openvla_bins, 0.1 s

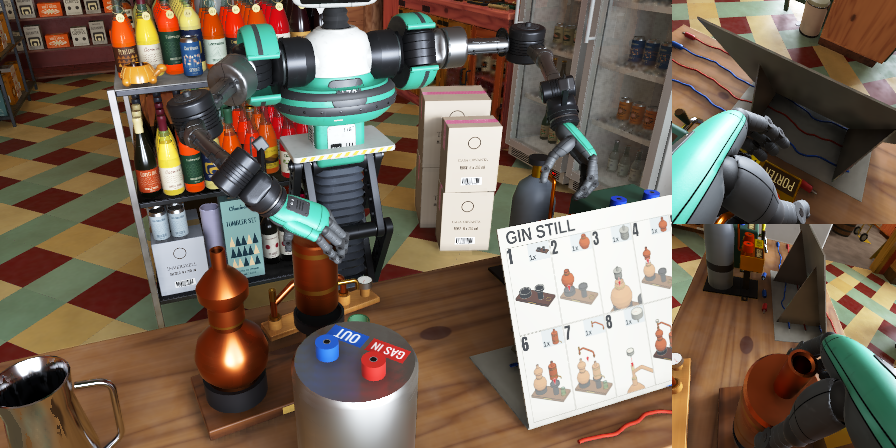R -42 40 1039, 5 67 74, 100 1 -8, 78, tips 15 2 126, 20 97 126, 4 94 126, -13 93 121, -28 95 107. L 476 -82 1198, -49 87 -4, -84 -46 30, 60, tips 15 -9 124, 21 -84 126, 4 -84 126, -12 -84 122, -28 -86 109. Base. Camera 811, -3 -89 -46

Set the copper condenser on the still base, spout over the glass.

128 129 129 127 128 128 167 128 128 128 128 128 128 128 128 128 128 128 128 128 128 128 128 128 128 128 128 128 159 128 128 128 128 128 128 128 128 128 128 128 128 128 128 128 128 128 128
